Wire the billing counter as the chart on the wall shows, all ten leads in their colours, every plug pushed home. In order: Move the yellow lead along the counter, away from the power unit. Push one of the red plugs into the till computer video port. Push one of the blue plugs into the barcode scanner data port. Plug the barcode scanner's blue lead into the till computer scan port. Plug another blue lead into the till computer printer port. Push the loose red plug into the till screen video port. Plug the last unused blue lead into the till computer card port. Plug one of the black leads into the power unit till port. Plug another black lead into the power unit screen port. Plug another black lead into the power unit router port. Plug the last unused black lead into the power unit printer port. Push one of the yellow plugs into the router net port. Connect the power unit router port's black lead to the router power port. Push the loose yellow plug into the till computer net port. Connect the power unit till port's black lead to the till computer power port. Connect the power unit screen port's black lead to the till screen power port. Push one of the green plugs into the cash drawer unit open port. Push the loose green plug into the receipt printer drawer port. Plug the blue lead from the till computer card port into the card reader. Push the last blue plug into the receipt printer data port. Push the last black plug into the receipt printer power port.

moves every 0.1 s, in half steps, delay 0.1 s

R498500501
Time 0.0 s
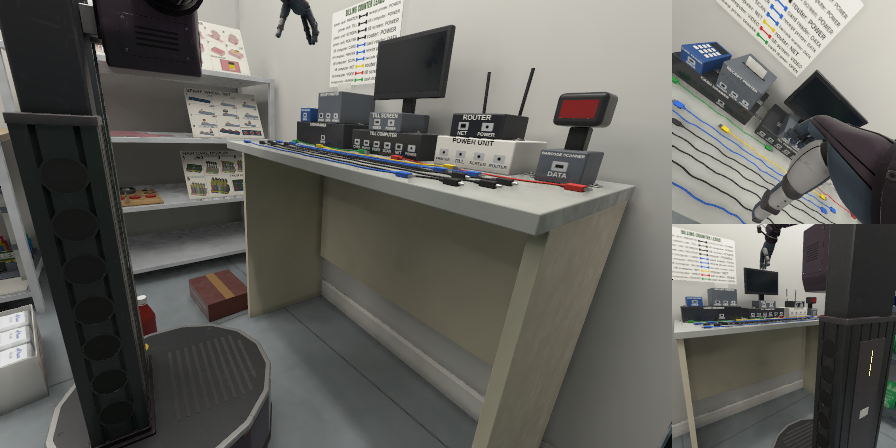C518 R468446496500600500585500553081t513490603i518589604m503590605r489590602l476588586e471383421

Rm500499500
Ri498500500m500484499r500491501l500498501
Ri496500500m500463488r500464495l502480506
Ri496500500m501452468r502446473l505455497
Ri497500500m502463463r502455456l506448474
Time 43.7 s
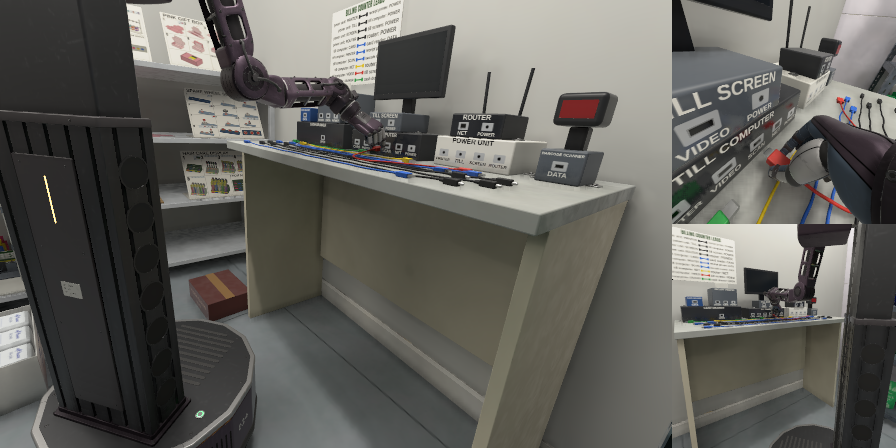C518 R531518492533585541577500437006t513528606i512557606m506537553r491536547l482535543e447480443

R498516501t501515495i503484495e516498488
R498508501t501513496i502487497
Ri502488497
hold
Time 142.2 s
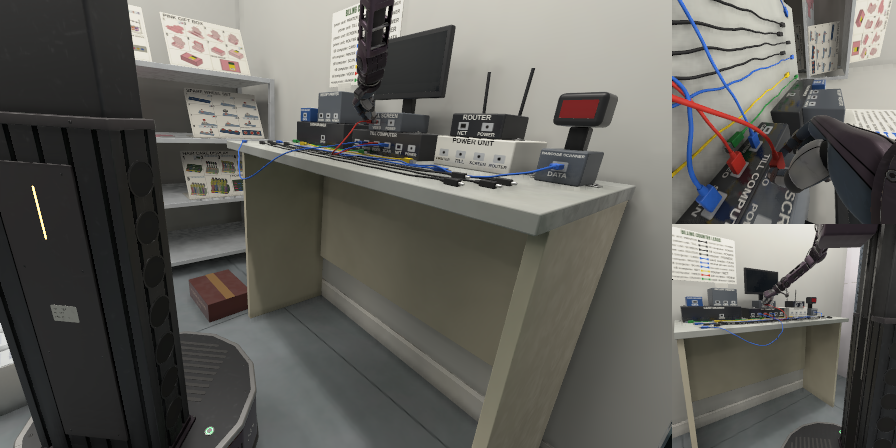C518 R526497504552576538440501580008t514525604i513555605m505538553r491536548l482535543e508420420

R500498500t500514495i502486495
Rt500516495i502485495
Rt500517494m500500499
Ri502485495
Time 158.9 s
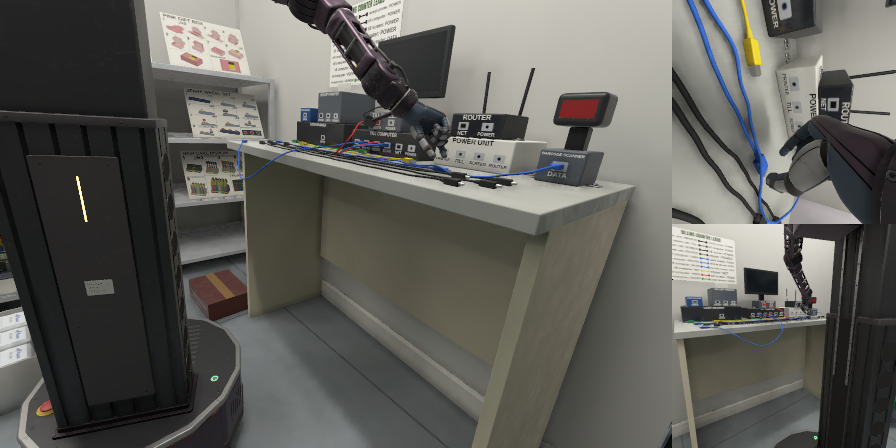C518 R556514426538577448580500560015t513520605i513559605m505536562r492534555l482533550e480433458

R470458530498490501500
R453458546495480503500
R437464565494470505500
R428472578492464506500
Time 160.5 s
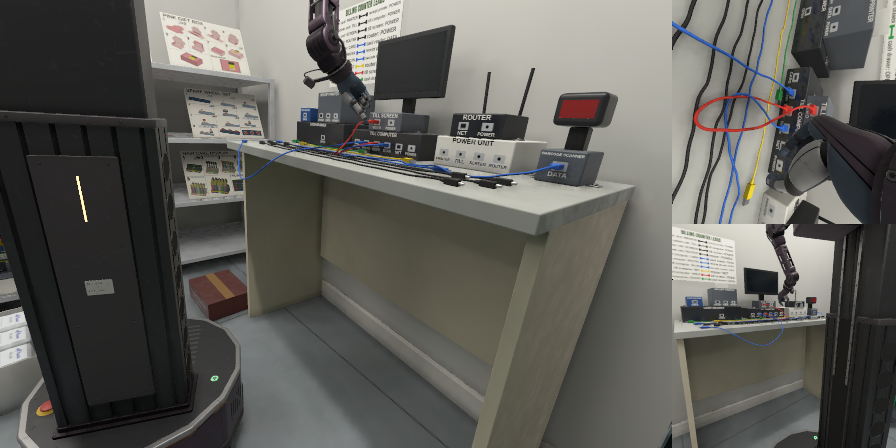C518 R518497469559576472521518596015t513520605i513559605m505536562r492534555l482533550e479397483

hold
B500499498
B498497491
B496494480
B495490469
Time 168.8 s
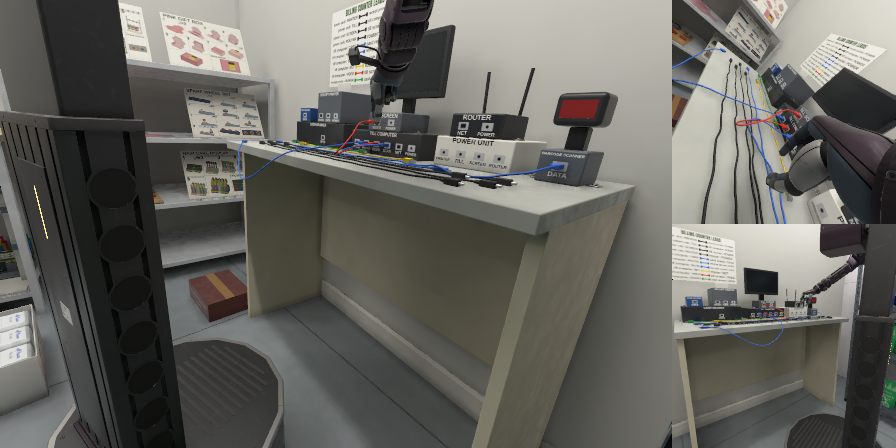C518 R521496438504595532494468595015t513520605i513559605m505536562r492534555l482533550e517423349

R498486556514510465500
R510478550512520464500
R526472536509530463500
R539468517507540464500
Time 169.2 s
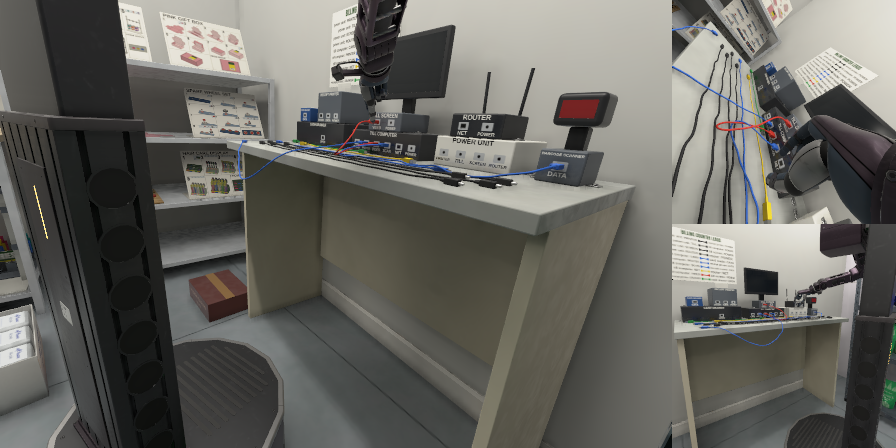C518 R520494449527588540492461592015t513520605i513559605m505536562r492534555l482533550e505445347

R549468497504548465500e396602522
R554470475497554470500e389594532
R553476453493560477500e387582542
R545482435490564483500e389568545
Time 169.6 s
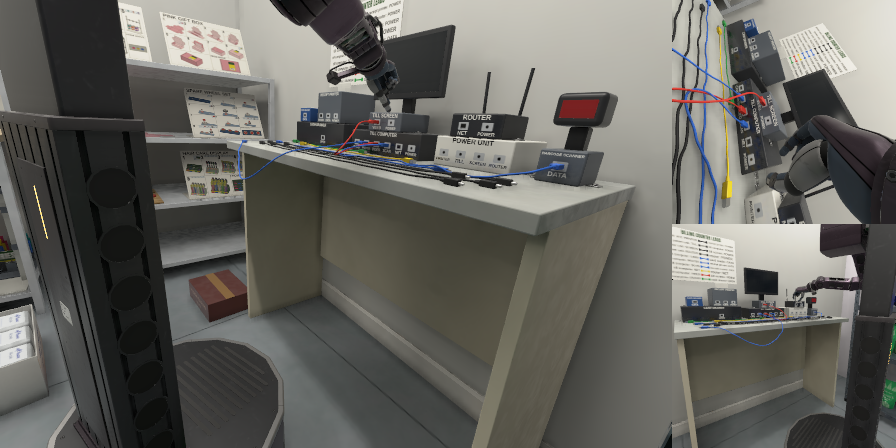C518 R531488449556577529511459590015t513520605i513559605m505536562r492534555l482533550e485464351

R534492418486564489500e393558550
R523500408485564496500e398548552
R509506405483560501500e406536553
R496510407483556506500e416526552
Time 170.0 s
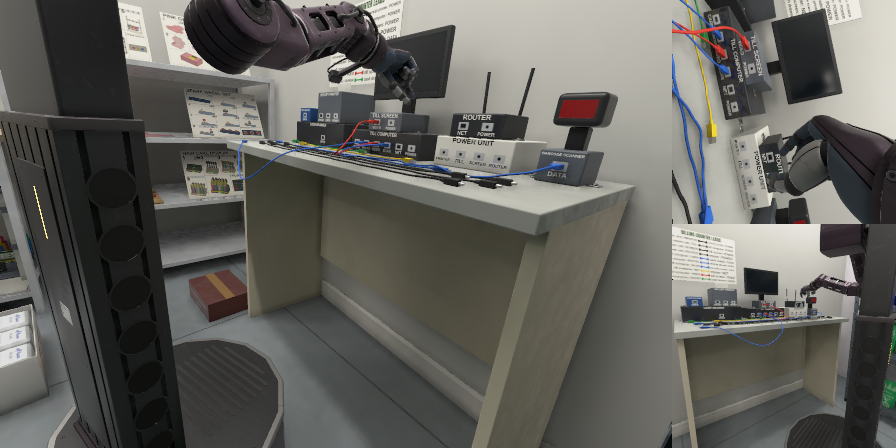C518 R539485432567574496545464582015t513520605i513559605m505536562r492534555l482533550e465476360

R485514416484548508500e427518547
R481514427486542509500e440512541
R480512443488532508500e454508533
R484510461490524507500
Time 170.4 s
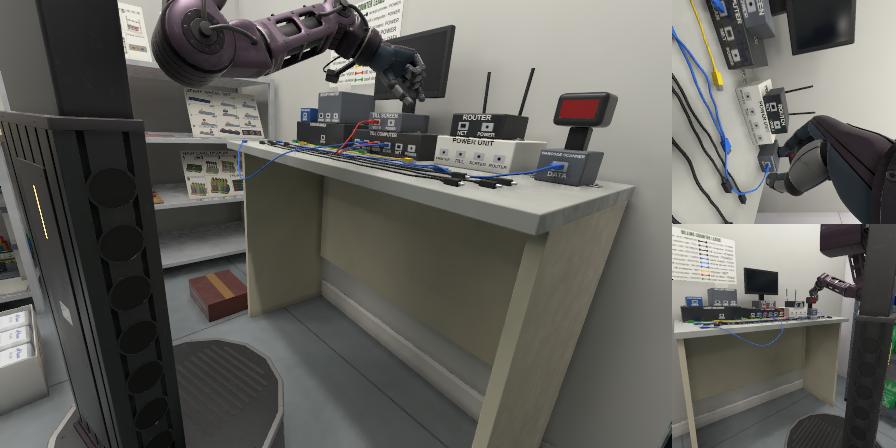C518 R537488414557575467571474565015t513520605i513559605m505536562r492534555l482533550e450480368

R488506479494514505500
R494502492
hold
R499500503
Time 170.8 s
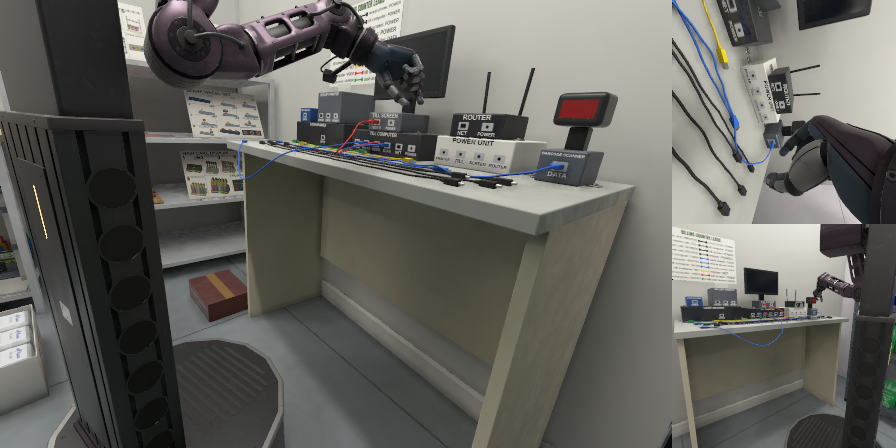C518 R534489408550575458579480558015t513520605i513559605m505536562r492534555l482533550e446480371

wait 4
R501500502
hold
hold
R499500503
hold
hold
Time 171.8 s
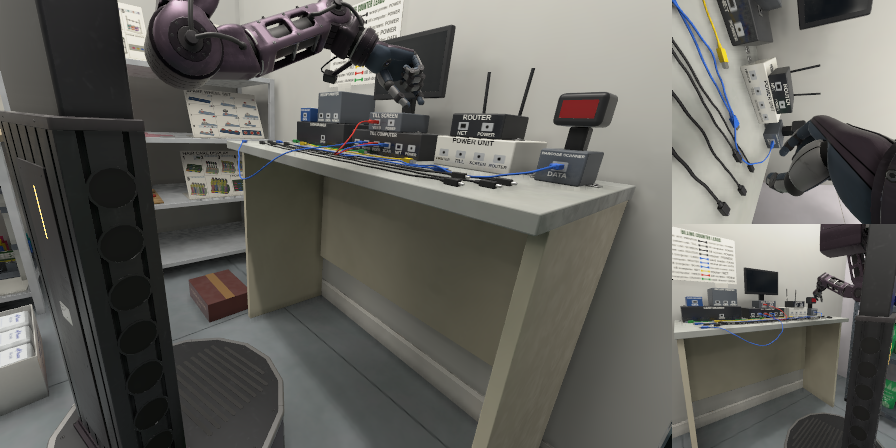C518 R535489408551575458579480558015t513520605i513559605m505536562r492534555l482533550e446480372

R511514510499500503500e522502499
R525532521496500506500e548502495
R547556533492500511500e580500496
R562574542489500514500e592500512
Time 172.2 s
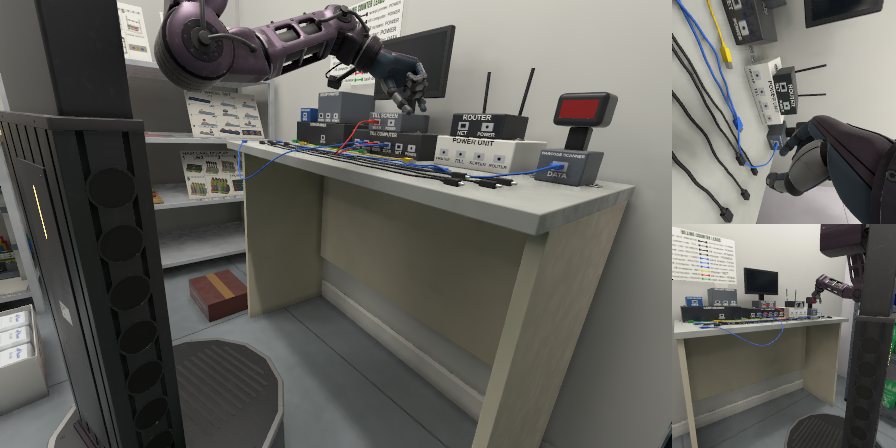C518 R539495411548576456580484558015t513520605i513559605m505536562r492534555l482533550e454481371

R570584545488498517500e593500529
R565582545488498517500e580502544
R553566537491498513500
R537546527493500510500
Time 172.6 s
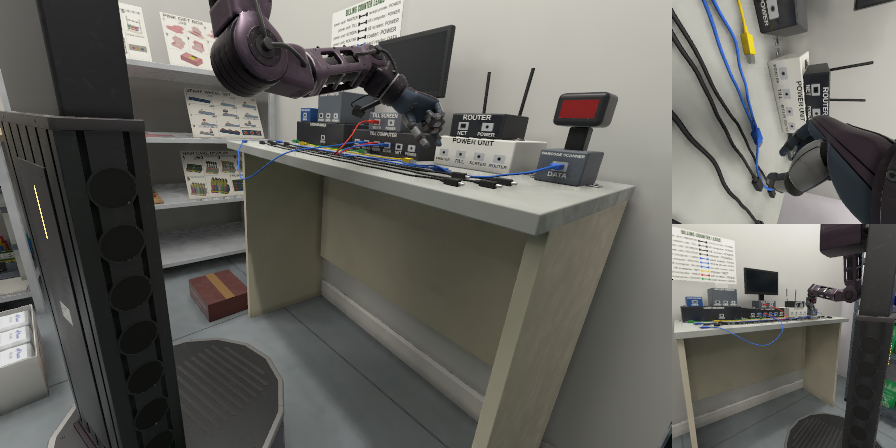C518 R552511419540576449580497559015t513520605i513559605m505536562r492534555l482533550e469481379

R520524515
R506510508
R499502503500498500500
hold
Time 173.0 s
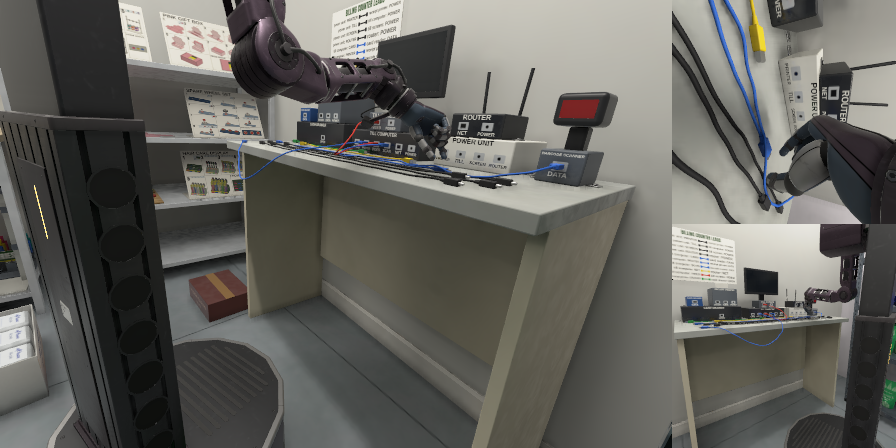C518 R554514421538576448581500559015t513520605i513559605m505536562r492534555l482533550e472481382

hold
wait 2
R492500488496500506500
R486502471491500513500
R482504457488500517500
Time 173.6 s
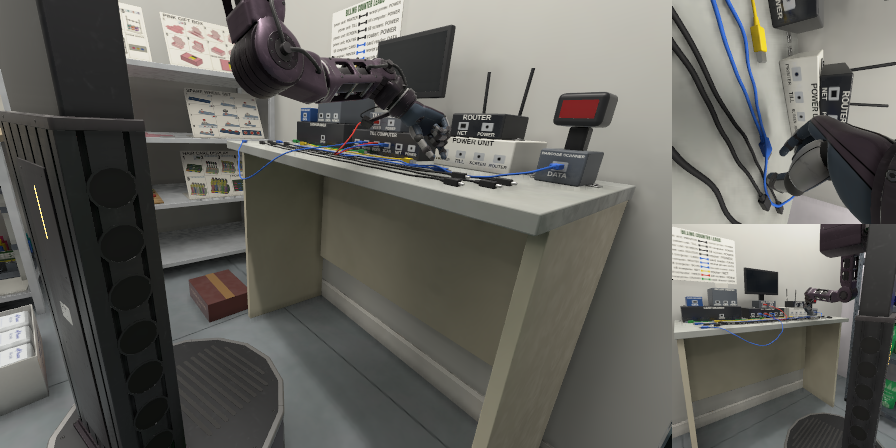C518 R554514420538576448580501560015t513520605i513559605m505536562r492534555l482533550e472481381

R482508453487500519500
R487516467491500513500
R494524483494500507500
R501520497
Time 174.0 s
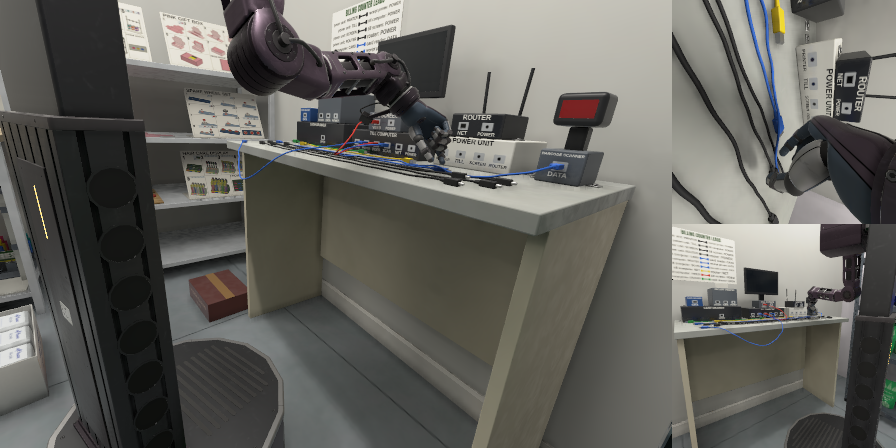C518 R551517411529576442579515559015t513520605i513559605m505536562r492534555l482533550e472480376

R507512506
R521504512
R534502517
R546502523
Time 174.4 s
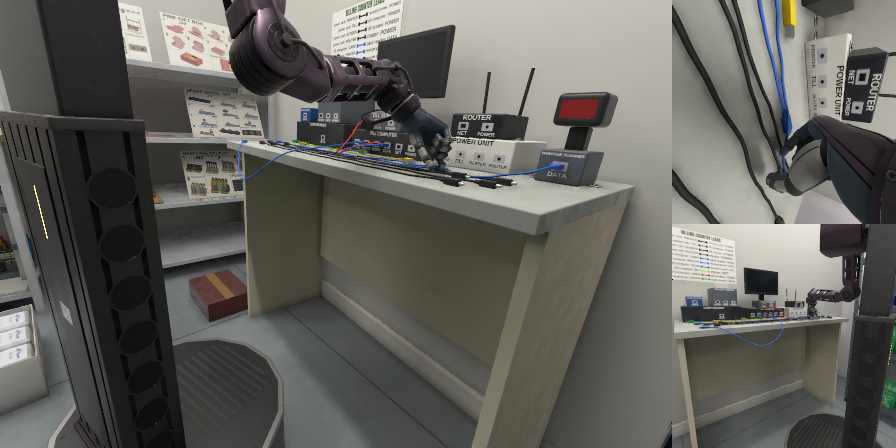C518 R552519412529576441579516559015t513520605i513559605m505536562r492534555l482533550e474480378

R550502527
R554500530
R551498529
R527500520504500494500
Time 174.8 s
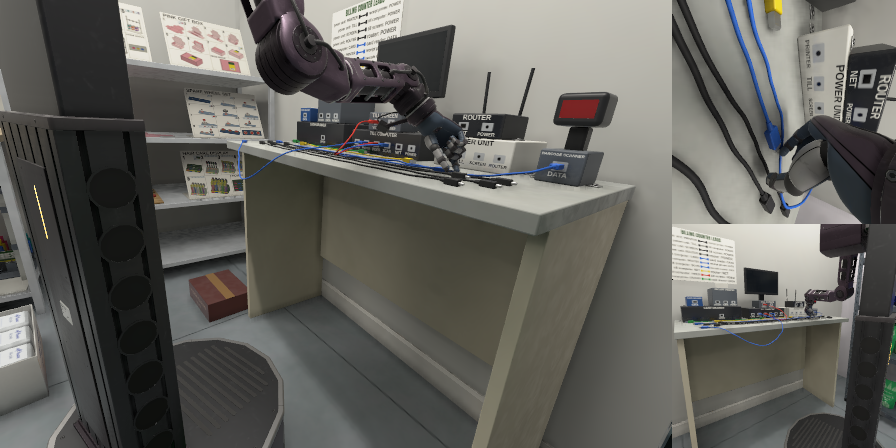C518 R562520417528576441579516559015t513520605i513559605m505536562r492534555l482533550e482478384

R498502510508500489500
R471502505511500486500
R460500505509500487500
R463502515508500489500
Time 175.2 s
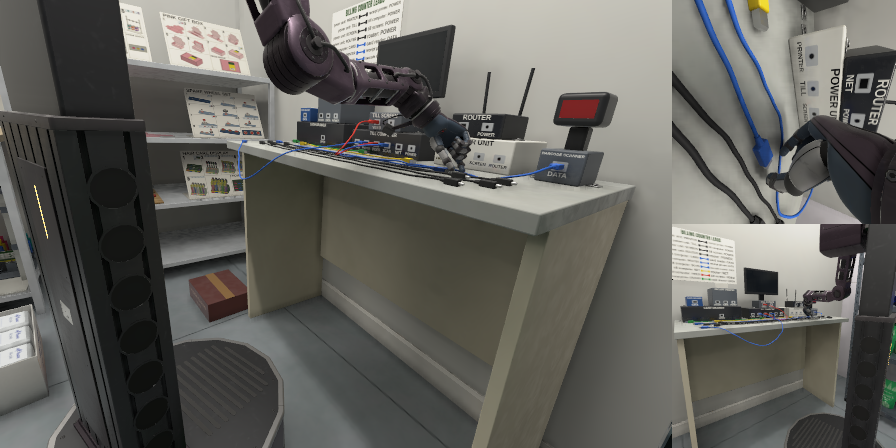C518 R563520420533577445580508559015t513520605i512559605m505536562r492534555l482533550e480479385

R468504526505500491500
R476504529504500494500
R481502525503500496500
R487502515
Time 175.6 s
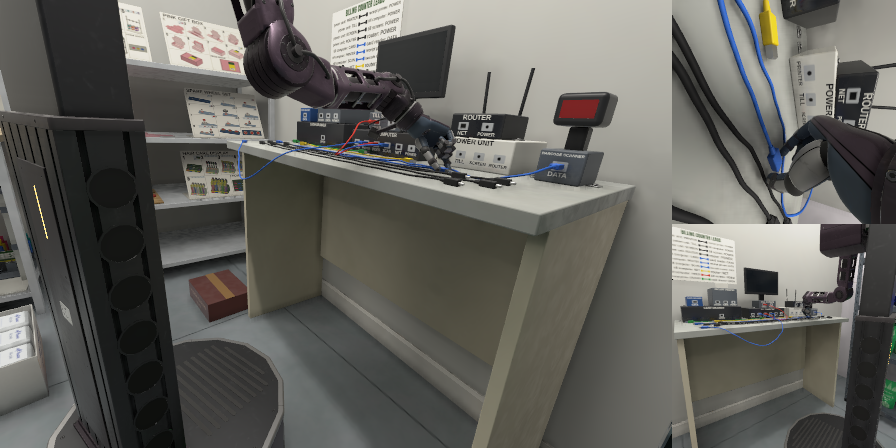C518 R558520424537577448580502560015t512520605i512559605m505536562r492534555l482533550e475480386

hold
hold
Rt503500500
hold
Rt504500500
hold
Rt505500500
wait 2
Rt502505500i500495500
hold
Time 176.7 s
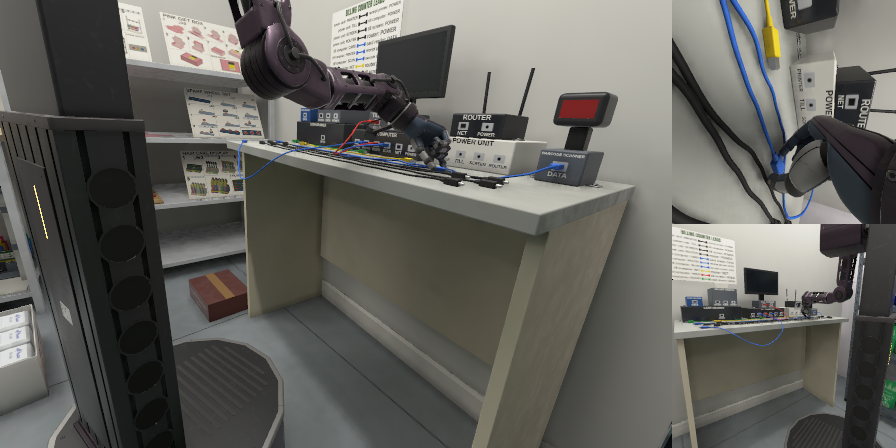C518 R557521425538577448580501560014t511520604i512559605m505536562r492534555l482533550e474481387

R499500503i500495500
Rt502506500i501495500
Ri501495500
Rt502506500i501495500
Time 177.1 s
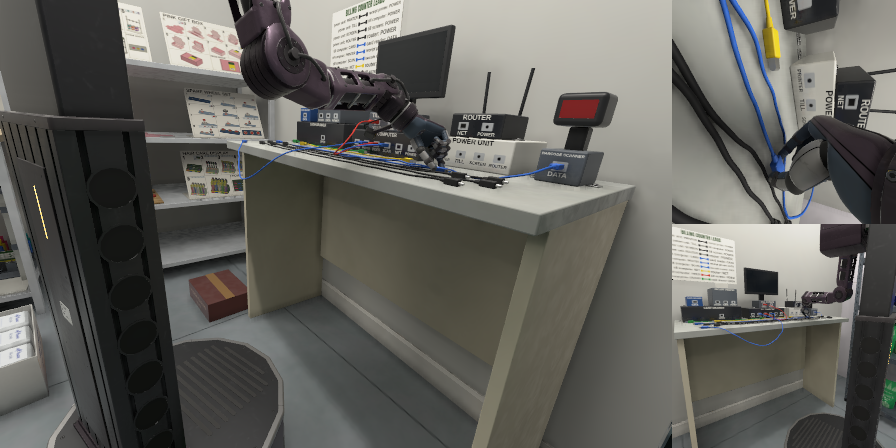C518 R557521425538577448580501560009t511523605i513553605m505536562r492534555l482533550e474481387

Rt502507500i500497500
Rt502509498i501492498
Rt503517495i502485495m500500498r500500498l500500498
Rt504523492i504479492m500500497
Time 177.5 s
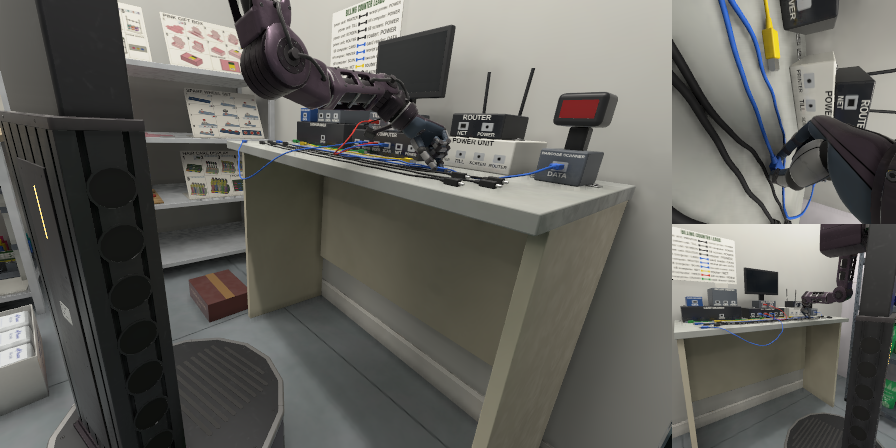C518 R557521426538577448580501560006t511525605i513551606m505536562r492534555l482533550e474481387

R498496501r500500498
R498488501m500500497r500500498l501500498
R490472502501496497500t503519494i503482493m500500497r500500498
R475450507501488497500t502514496i502488496r500500498l501500498
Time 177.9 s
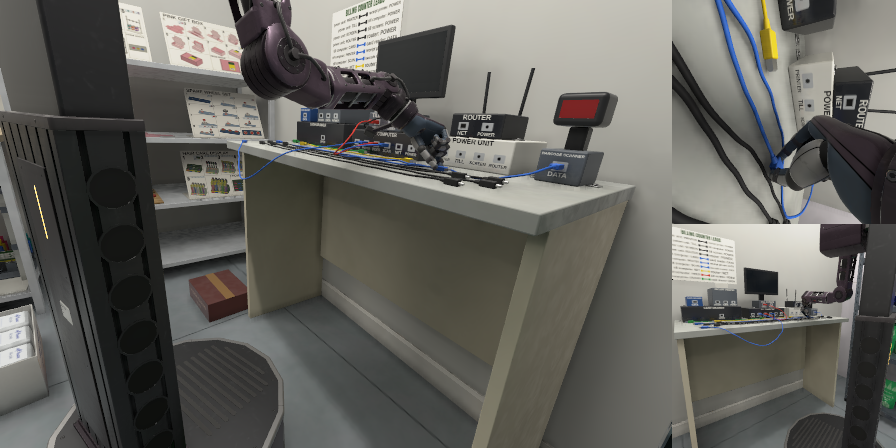C518 R556518426538577449580501560005t511526605i513550606m505536558r492534552l483533547e474481387

R455432512501478497500t503512497i502489497m500500497r500500498l500500498
R438422518499470498500t503513496i502488496r500500498
R426420526499464498500t503515496i503486495m500500497r500500498l500500498
R421426535501460497500t502516495i503484494r500500498e488492450
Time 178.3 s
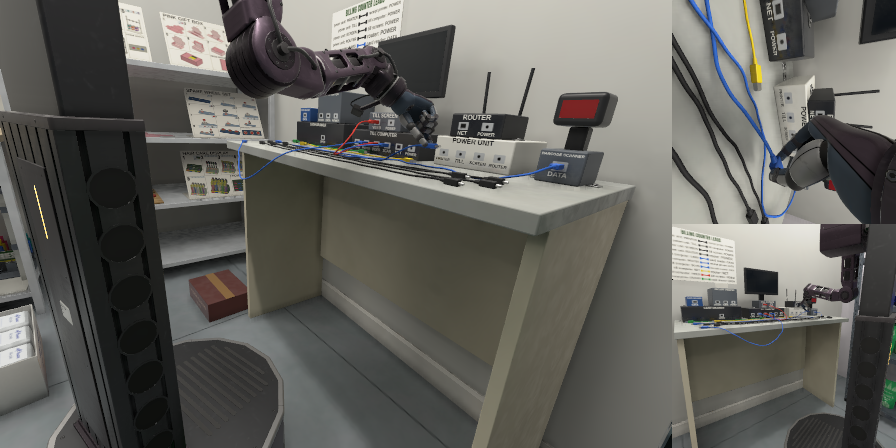C518 R546504429548576457567499574005t511526605i513550606m506536555r492534550l483533545e470481378

R426442550501460497500t502518494i503483493m500501498l500501498
R434462571500460496500t503520493i502481492r499501498
R440478590500462496500t504522492i503480491m500501499
R441486600500462496500l500501499
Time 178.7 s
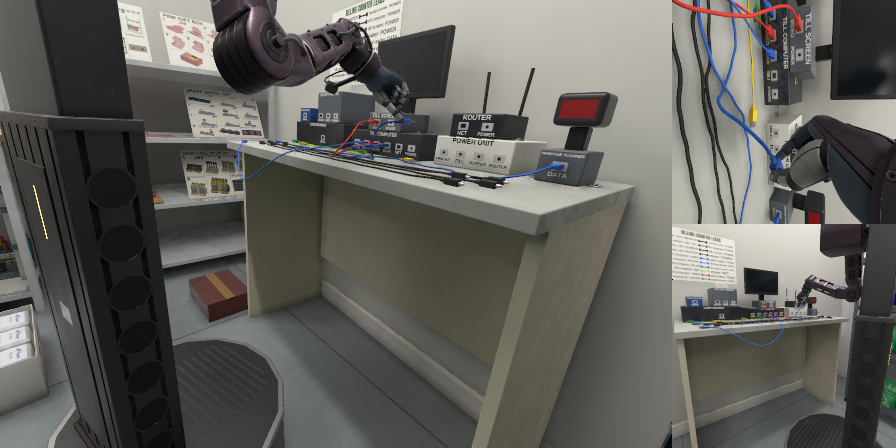C518 R534496439559575470548497588005t510526605i514550606m506537553r492534548l482534543e469480374

R442488602500460496500r500501499
R444490601499460494500i504480492
R444490601501460493500
R444490601502460495500
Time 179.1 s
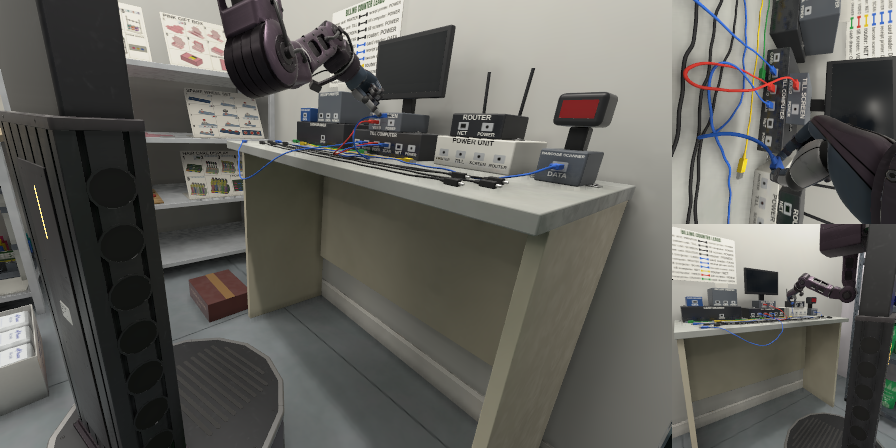C518 R524494459567573486524496597005t510526605i513550606m506538553r492535547l482535543e470481381

R442488602502460495500
R444488601500460496500
R444490601500460496500
R445490601500460496500
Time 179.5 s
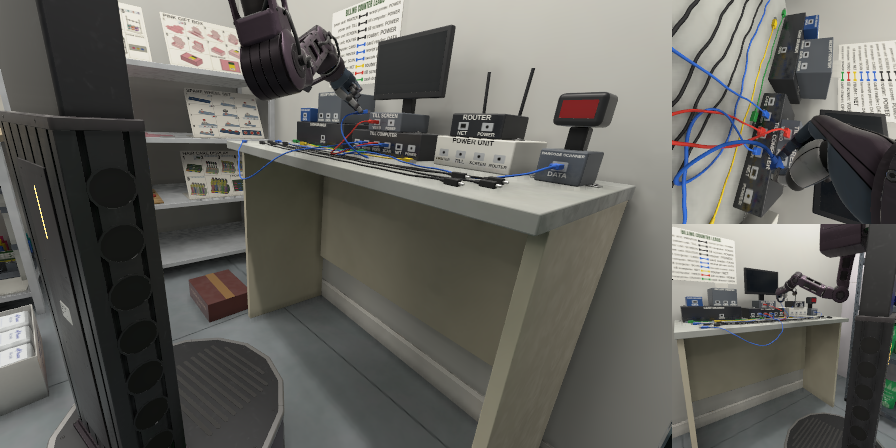C518 R513491480571570505497496600005t510527605i513550606m506538553r492536547l482535543e473481391

R449496599501460497500
R458508595499460498500
R474530587497460504500
R493556579493460508500
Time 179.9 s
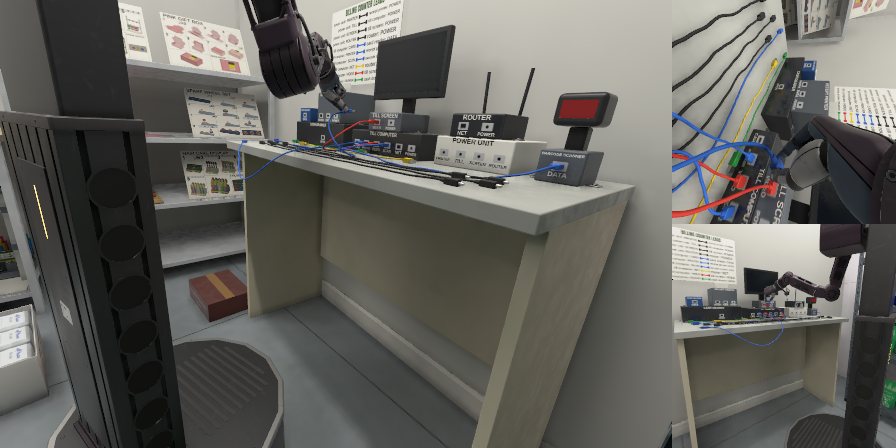C518 R503492499569568523471497596005t510527605i513550606m506538553r492536547l482535543e478479402

R507572572490462511500
R515580566489464514500
R521572559491470513500
R527558549493478510500
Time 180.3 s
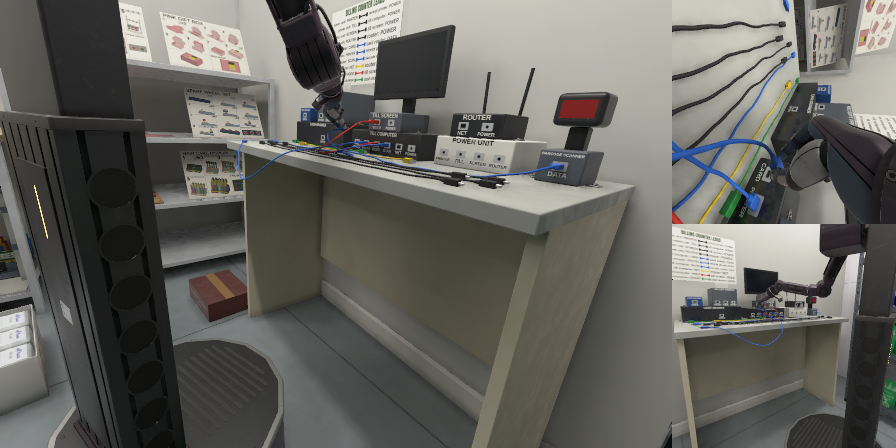C518 R504507515556576535446501584005t510527605i513550606m506538553r492536547l482535543e489471415

R528538536
R521522521
R511510510500498500500
R506502504t505515495i503484494r500501500l500501500
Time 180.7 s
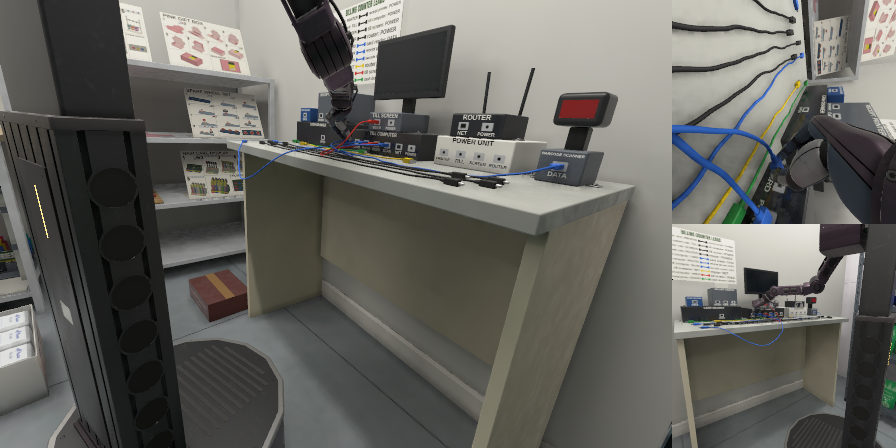C518 R509513520552577536442501581005t510527605i513550606m506538553r492536547l482535543e492467421

Rt504511497i501489496
R498500501i501489496
hold
hold
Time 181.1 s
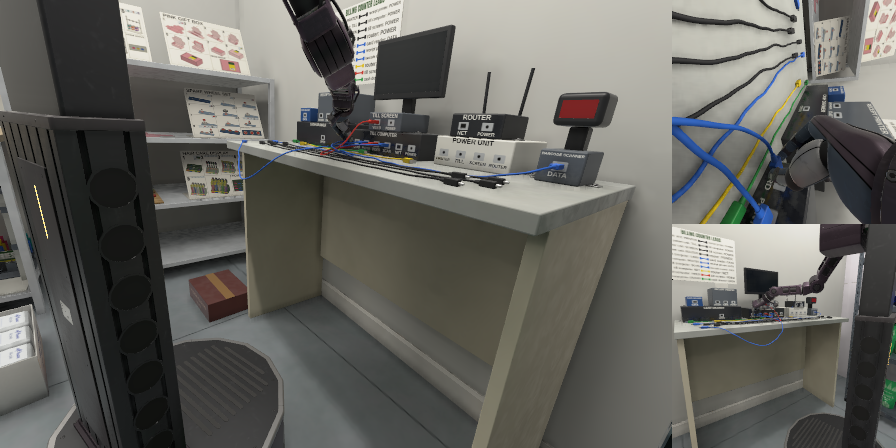C518 R509513520552577537442501581006t512526605i513551606m506538553r492536547l482535543e493466422

hold
hold
hold
R497498499
R496498497
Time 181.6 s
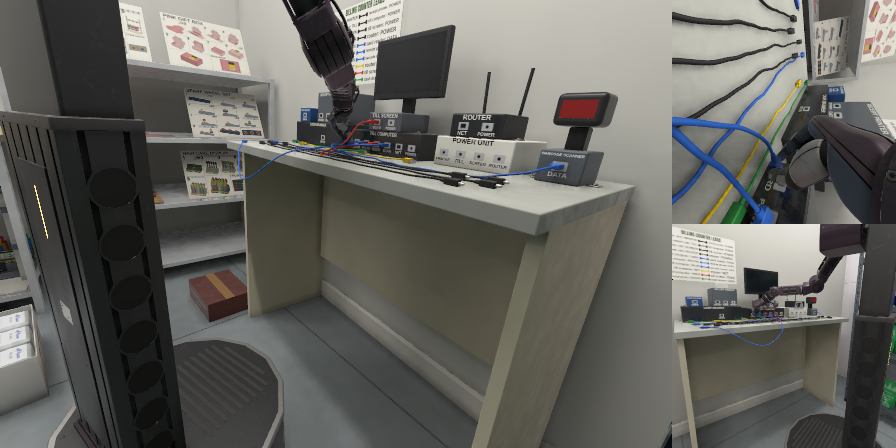C518 R509513520552577537442501581006t512526605i513551606m506538553r492536547l482535543e493466422

Rt501511497r500500501l500499501
hold
hold
hold
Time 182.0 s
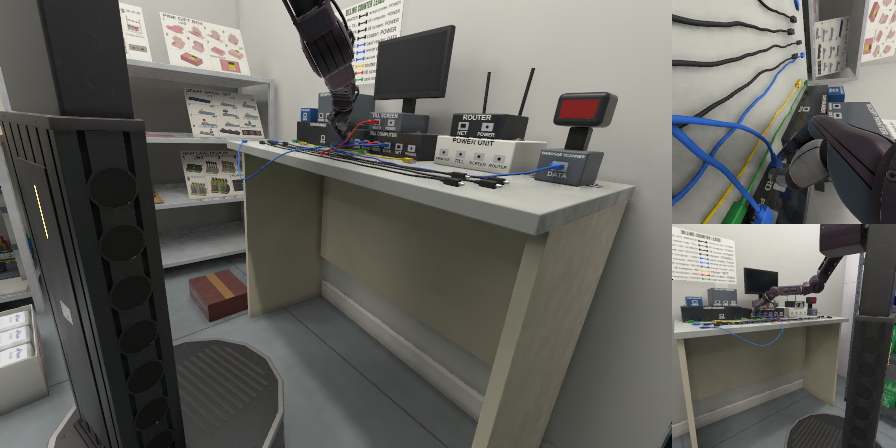C518 R509513520552577537442501581006t512526605i513550606m506538553r492536548l481535543e493466421

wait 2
R500498504500498500500
R503498507501496502500
R506498508
R508500507500498500500
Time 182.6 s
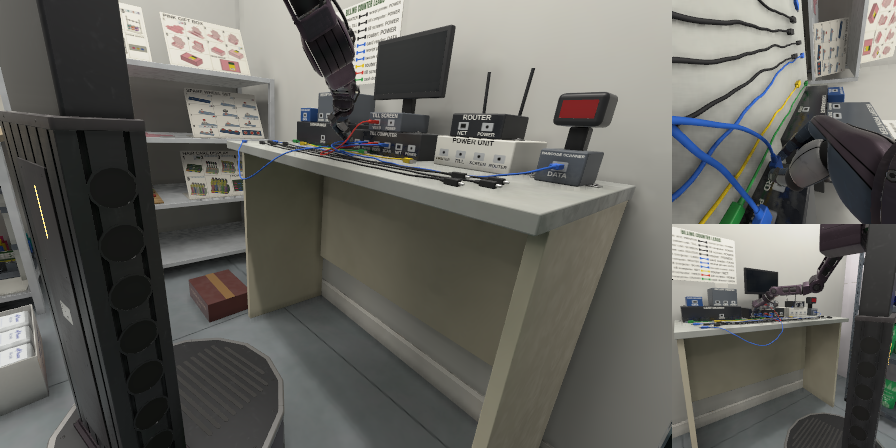C518 R510513521551577538441500580006t512526605i513550606m506538553r492536548l481535544e493466422

R506500508
R506498508t500511497i502488496
R505498506
R507500506t499512497i502487496
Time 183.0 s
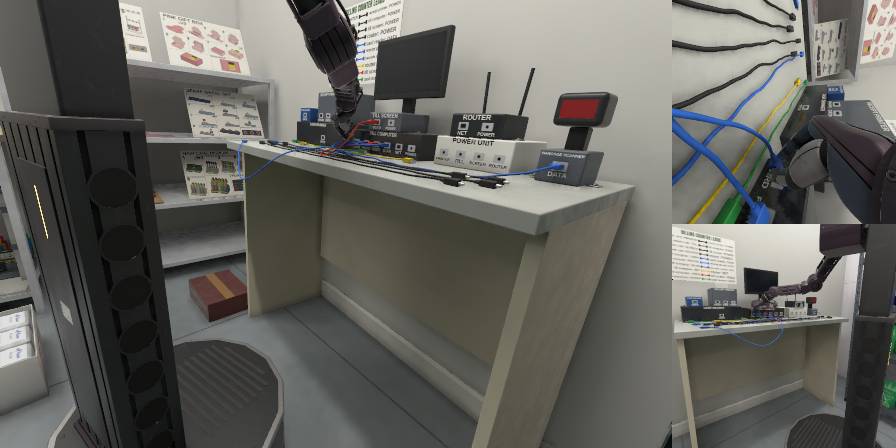C518 R511513522551577538440500580006t512526605i513550606m506538553r492536548l481535544e494464424

R507500506t500515496i503486495r500500499
R505500506t500517495i503484495l500501499
Rt500519494i502483494
Rt500521493i502482492
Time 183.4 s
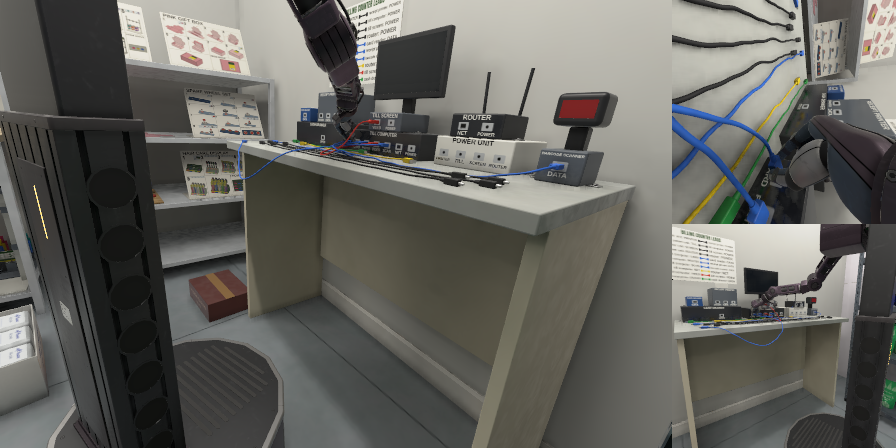C518 R512513522551577538440500580006t513525605i515549606m506538553r492536547l481535543e495463425

Rt500522492i503480491
hold
hold
hold
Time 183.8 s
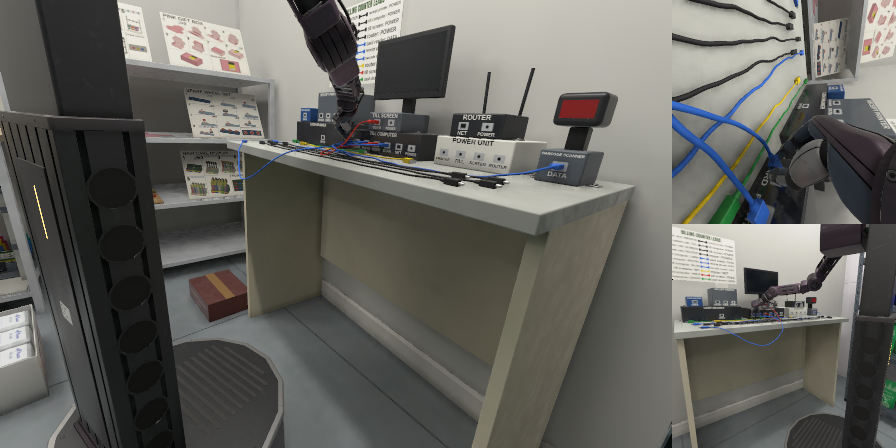C518 R512513522551577538440500580005t512525605i514549606m506538553r492536547l481535543e495463425

hold
R504500505t501527489i504477489
R508500507t502528489i505476489
R511500508i505476488
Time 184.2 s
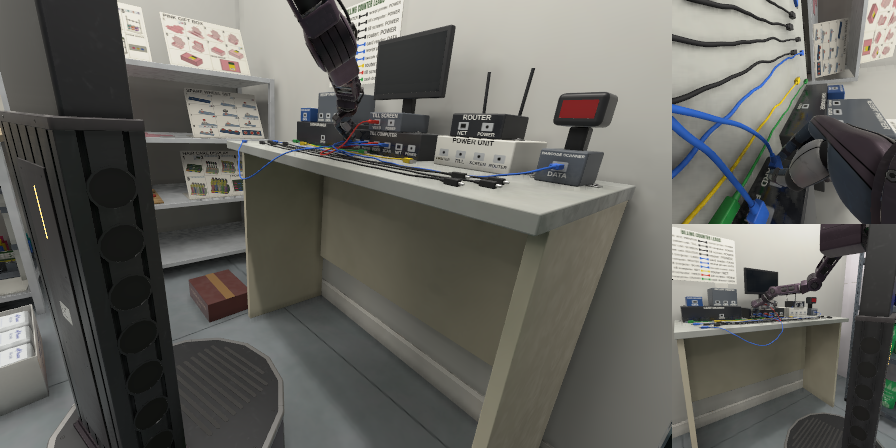C518 R512513522551577538440500580005t512526605i514549606m506538553r492536547l481535543e495463425

R513500509t501527489
R516500510
R517500512
hold
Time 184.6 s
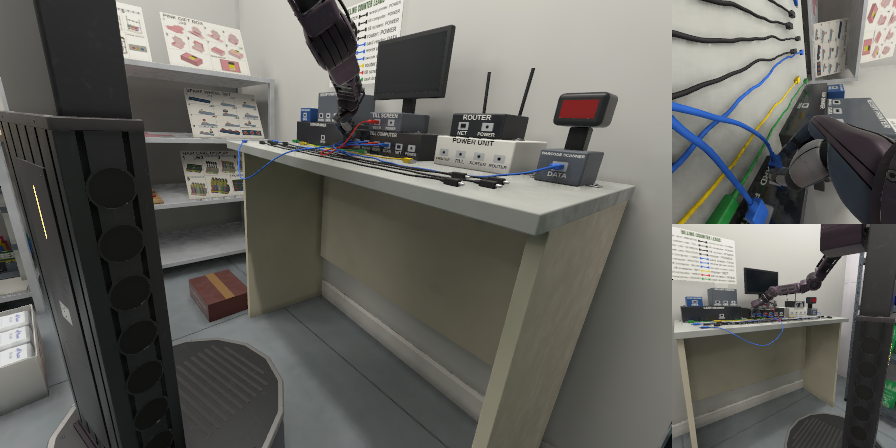C518 R513513523551578538440500580005t513526605i513549606m506538553r492536547l481535543e495462426

R511502508
hold
hold
hold
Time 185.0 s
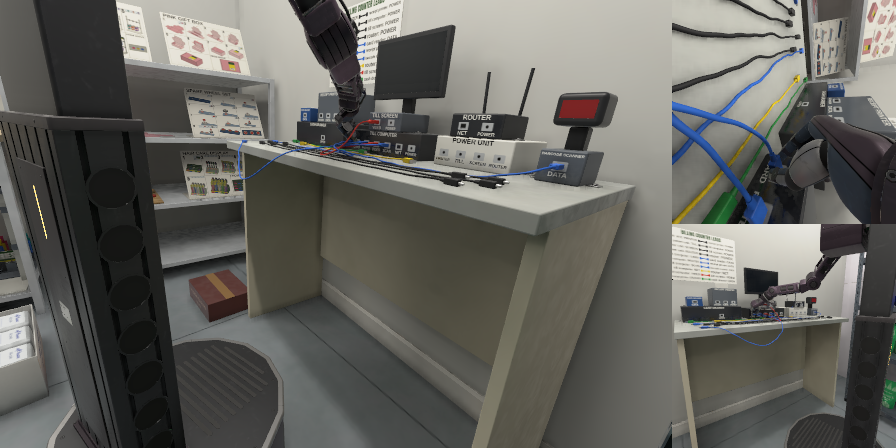C518 R513513524551578538440500580005t513526605i513549606m506538553r492536547l481535543e495462427

Rt499514496i502487496
Rt500501500i500499500
Rt500498500i500502500
Rt500496500i500504500
Rt499492499i499508499m500500502r500500501l500500501
Rt499494499i499509499m500500503r500497503l501498504
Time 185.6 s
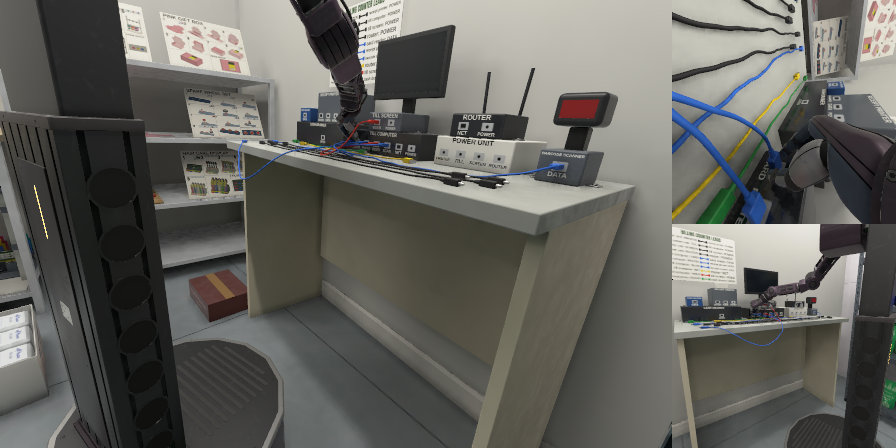C518 R515513525551577538440500580010t513523605i513552606m506538553r492536547l481535543e495461428

Rt499498499i499505499m500499503r500499504l500499503
Rt500501500i500501500m500499506r500497504l501498504
R490502493t500502500m500499506r500500505l500500503
R477504484m500499504l500500501
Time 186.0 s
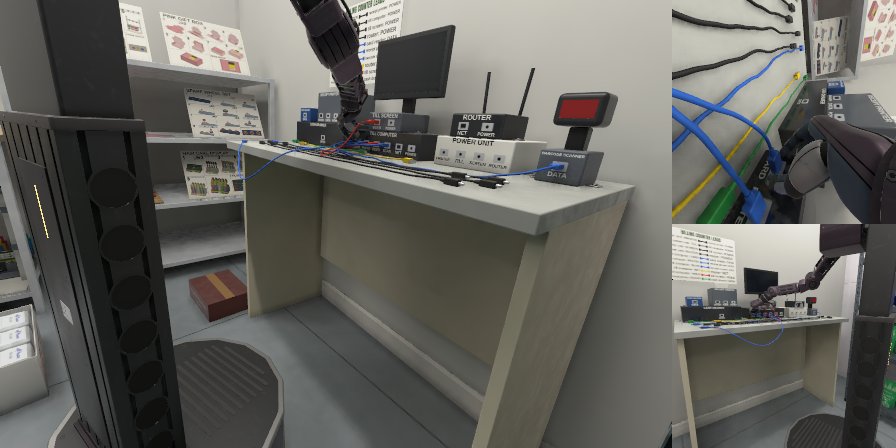C518 R515513524551577538440500580016t513519604i512559605m506537557r492534551l481534546e495461428

R469504477t500501500m500500502l500500501
R469504477502502499500m500500502r500500502l500500501
R479502483l501499502
Rl501499502
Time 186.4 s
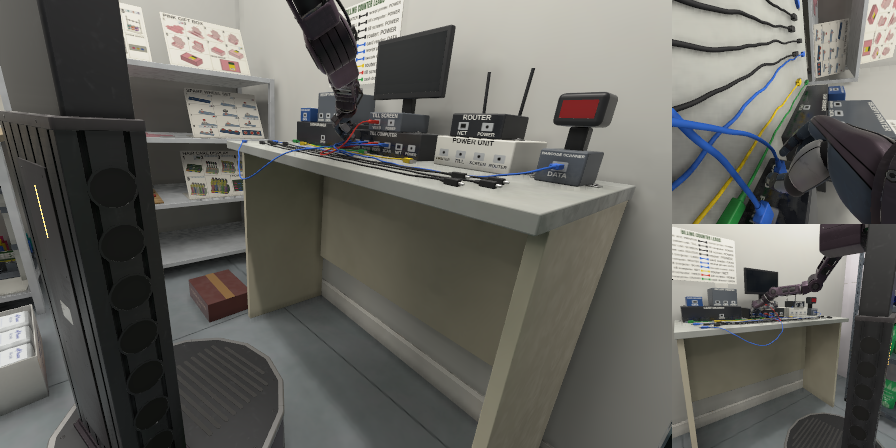C518 R510514520551577538440500580014t513520605i513558605m506536562r492534555l482534548e493466422

R495500498
hold
hold
hold
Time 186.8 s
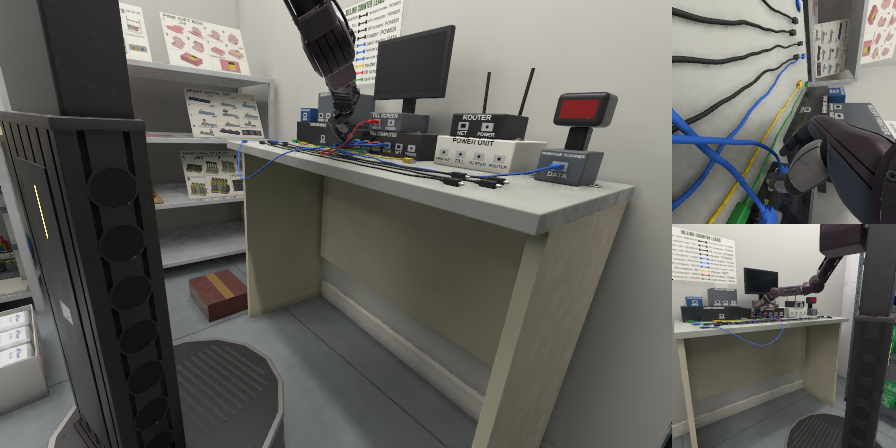C518 R509515520551577538441500580014t513520605i513558605m506536562r492534556l482533550e493466421

R498496501t500511500i501490500
Rt501511497i502489497m500501499r500500499l500500499
R501496502t500504500i500496500m500501500r499500500l500501500
R504498503t500504500i500497500
R504498505t501513496i502487496m500500499r500500499l500500499
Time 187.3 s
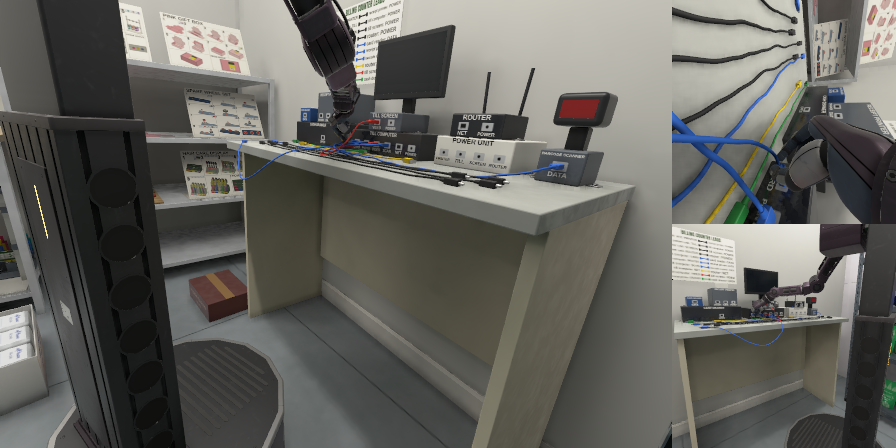C518 R510514520551577538441500580003t513528604i513551605m506537562r491534555l482533550e494466422

R504498505t499502500i500497500m499500500r501500500l500500501
R504498505t501510496i502489496m500500499r500500499l500499500
R507498506t502520491i504480490m500500497r500500498l500500498
R510498507t503525488i505475487l501500498
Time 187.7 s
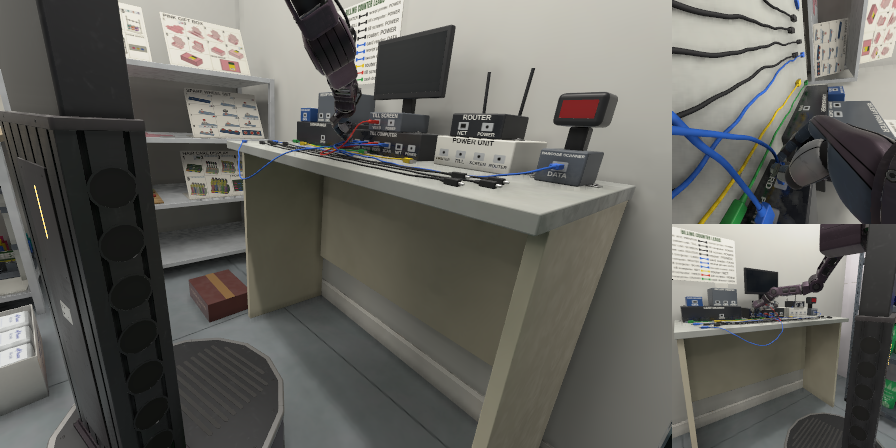C518 R511514521551577538441500580000t514532603i514547605m505537561r492534555l482533550e494465422

R512496507i504477487r500500497l501501498
R516496510501500497500t502524489i504478488m500500497l501501498
R517498512t502522490i504480490r500500498
Rt501520491i503482491m500500497r500500498l500500498
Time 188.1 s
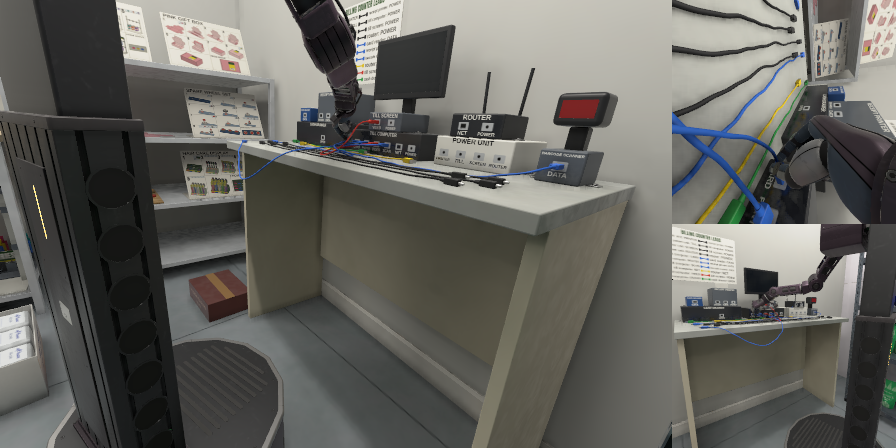C518 R511514521551577538440500580000t515532604i515545604m506537558r492534552l483534547e494464423

R516498510t500519492i502484492m500500497r500500498l500500498
Rt500517493i502485493r500500498
Rt500516494i502487494m500500498r500500498l500500498
Rt500515494m500501498r500501498
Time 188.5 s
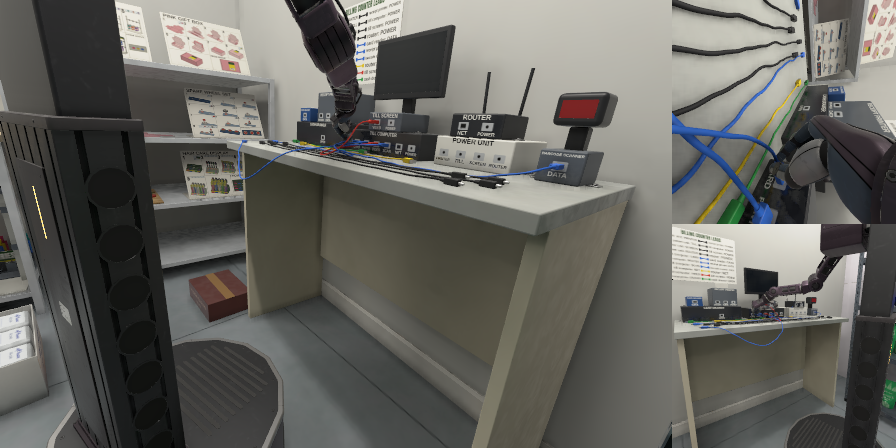C518 R511514521551577538440500580000t515531604i516545604m506537554r492534550l482534545e494464424

Ri500487495l500501499
Rl500501499
R518498509t500516494i502486494r500501499
hold
R517496508502498499500t500515495i502490496m500500501r500501500
R510496502502494499500t499506498i500498499m500500502r500500501l501499502
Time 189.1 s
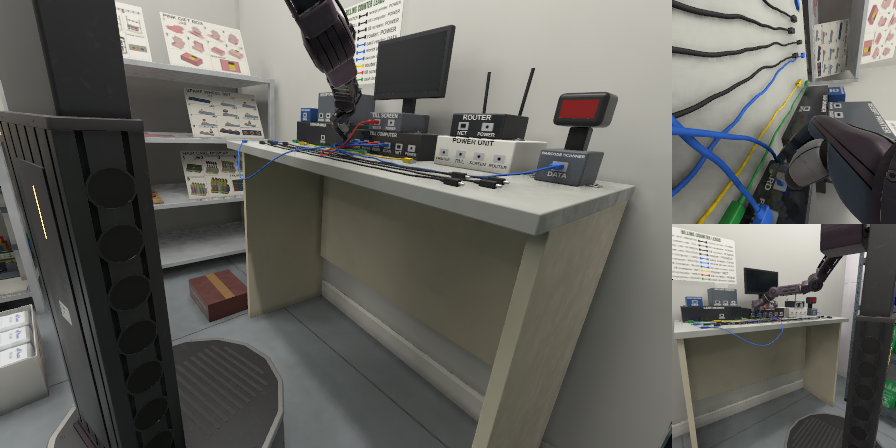C518 R510514521551577538440500580000t514530604i514544604m506538553r492535547l482535543e494464424

R500488496502492499500t498496500i498508501m500500505r500499504l501499505
R487476486501496497500t498492500i498511501m500499506r500499507l500498506
R479454474503506496500t498490501i498511501m500499507l500499505
R479434459506520493500t499494501i499507501
